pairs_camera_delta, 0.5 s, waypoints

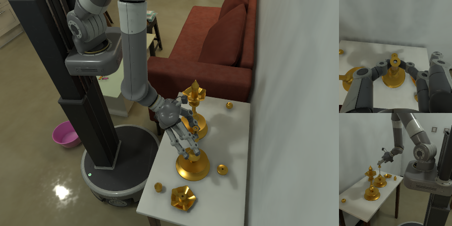R 95 71 858, 74 56 37, -22 73 -65, 12, tips 0 -21 175, 30 101 174, 0 15 177, -30 95 176. Base. Camera 1672, -4 -67 -74

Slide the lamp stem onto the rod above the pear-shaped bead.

position x=+3 y=+54 z=+61 rotation rx=-0.1 ry=+0.1 rz=+0.1 grip=-12 thumb thumb_x=+0 thumb_y=+17 thumb_z=-7 index index_x=+0 index_y=+6 index_z=-5 middle middle_x=+0 middle_y=-27 middle_z=-13 ring ring_x=+0 ring_y=+0 ring_z=+0 | base forward=+0 left=+0 turn_left=+0.0
